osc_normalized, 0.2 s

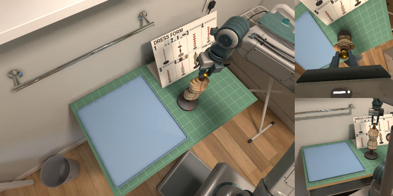R 491 -287 314, 1 1 -100, -63 -78 -1, 26. Camera 432 135 893, 26 -29 -92, -74 -68 1

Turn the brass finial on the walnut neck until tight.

[0.003, 0.001, 0.000, 0.011, 0.014, -0.661, 1.00]
